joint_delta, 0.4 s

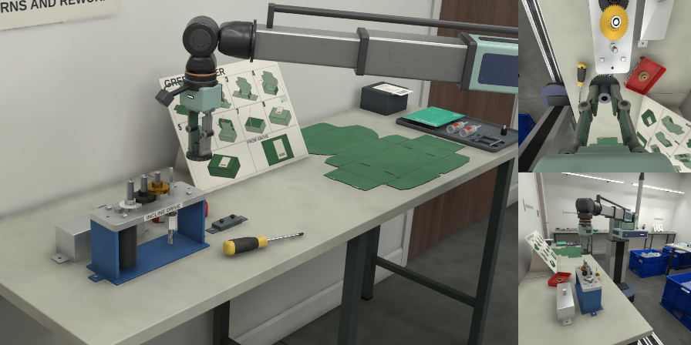R joints 48 93 184 184 0 -93 133, 607 -610 1004, 0 0 -100, 0 -100 0, 20. Torso joints 704. Camera 1678 520 1581, -69 -62 -38, -68 73 5

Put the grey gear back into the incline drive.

R481503526526501498519496
